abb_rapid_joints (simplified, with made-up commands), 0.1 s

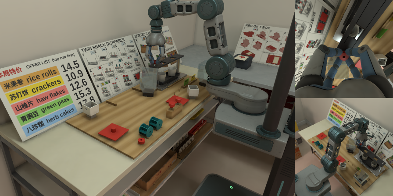R joints 2 -2 11 94 0 74 -164, 599 -4 178, 0 0 -100, -96 27 0, 20, tips 0 -19 155, 20 0 155, 0 19 155, -19 0 155. Torso joints 581. Base. Camera -133 1082 607, 52 -72 -45, -81 -59 2
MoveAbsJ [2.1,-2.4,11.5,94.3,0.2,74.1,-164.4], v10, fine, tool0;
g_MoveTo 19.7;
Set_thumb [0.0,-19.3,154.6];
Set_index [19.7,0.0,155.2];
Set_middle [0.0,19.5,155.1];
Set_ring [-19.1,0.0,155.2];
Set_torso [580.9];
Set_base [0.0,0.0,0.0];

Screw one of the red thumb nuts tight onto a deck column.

MoveAbsJ [2.1,-2.4,11.8,95.0,0.2,73.1,-164.4], v40, fine, tool0;
g_MoveTo 5.2;
Set_thumb [0.0,-1.4,144.7];
Set_index [-8.4,1.0,138.2];
Set_middle [0.0,-11.4,134.2];
Set_ring [11.9,1.0,134.3];
